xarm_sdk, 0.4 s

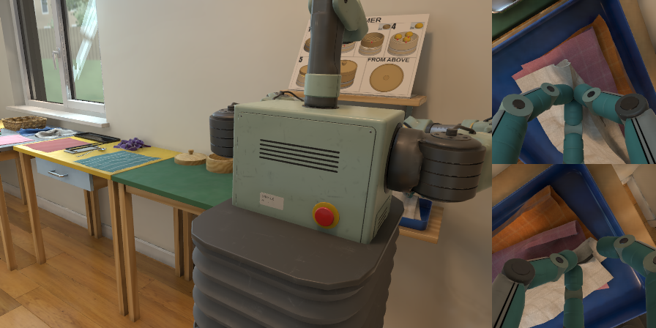R 635 -127 88, 37 -10 -92, -82 -50 -27, 17, tips 0 -5 146, 28 16 147, -11 6 148. L 623 62 89, 37 8 -93, 93 1 37, 2, tips 0 8 147, 7 -5 146, -8 -5 146. Base. Camera -583 -230 484, 81 52 -28, 55 -84 3
right.set_servo_cartesian([634.7, -126.6, 87.9, -163.7, -15.6, -63.1])
right.set_gripper_position(102)
right.move_thumb(0.0, -5.3, 145.6)
right.move_index(27.7, 16.1, 146.7)
right.move_middle(-10.8, 5.7, 147.5)
left.set_servo_cartesian([622.8, 62.0, 89.4, 158.3, -4.2, 92.1])
left.set_gripper_position(12)
left.move_thumb(0.0, 8.5, 146.9)
left.move_index(7.3, -5.0, 146.4)
left.move_middle(-8.0, -5.4, 146.5)
base.move(0.0, 0.0, 0.0)

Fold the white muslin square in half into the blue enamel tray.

right.set_servo_cartesian([655.6, -132.8, 76.6, -164.3, -17.5, -63.7])
right.set_gripper_position(14)
right.move_thumb(0.0, -4.0, 145.0)
right.move_index(27.5, 16.1, 146.8)
right.move_middle(-3.7, 2.2, 144.1)
left.set_servo_cartesian([640.7, 56.4, 75.0, 158.1, -4.1, 92.3])
left.set_gripper_position(0)
left.move_thumb(0.0, 4.2, 144.9)
left.move_index(3.7, -2.1, 144.4)
left.move_middle(-4.0, -2.4, 144.4)
